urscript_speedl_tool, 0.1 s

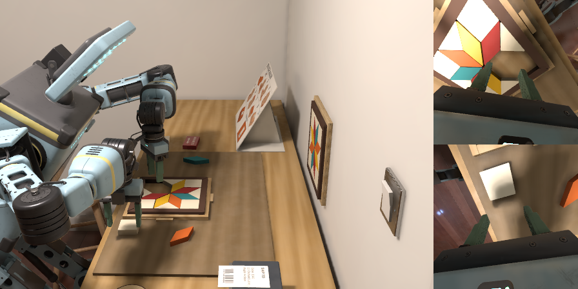R -258 713 1154, 1 100 -1, 100 -1 -4, 68. L -202 696 1410, -1 100 0, -52 0 85, 52. Base. Camera 1600, 0 39 92, 100 1 0

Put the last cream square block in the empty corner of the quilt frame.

speedl(in_tool([0.148, 0.001, 0.022, 0.00, -0.01, -0.07]), a=5) # right
rq_move(98) # right
speedl(in_tool([-0.195, 0.126, 0.002, -0.02, -0.02, 0.23]), a=5) # left
rq_move(135) # left
set_base([0.000, 0.000, 0.00])
